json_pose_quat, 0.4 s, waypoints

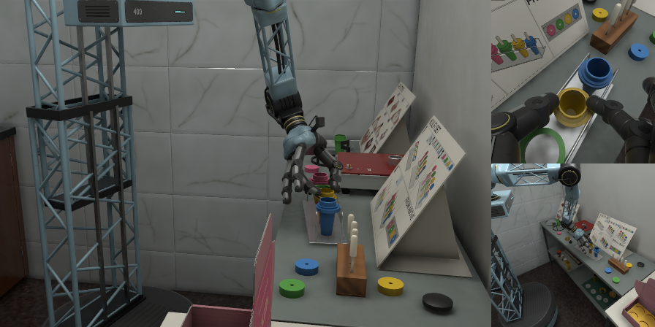R 709 -26 107, 60 -43 -68, -57 -82 2, 34, tips 0 -30 176, 30 95 176, 0 27 178, -30 99 175. Camera 1111 -1269 527, -43 86 -27, 89 45 0
{"arm": {"position": [0.709, -0.026, 0.107], "rotation": [0.130, 0.876, -0.268, 0.380], "gripper": 0.034, "thumb": [0.000, -0.030, 0.176], "index": [0.030, 0.095, 0.176], "middle": [0.000, 0.027, 0.178], "ring": [-0.030, 0.099, 0.175]}}

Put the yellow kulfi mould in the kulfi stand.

{"arm": {"position": [0.708, -0.026, 0.106], "rotation": [0.128, 0.877, -0.264, 0.380], "gripper": 0.037, "thumb": [0.000, -0.031, 0.176], "index": [0.030, 0.096, 0.176], "middle": [0.000, 0.029, 0.178]}}
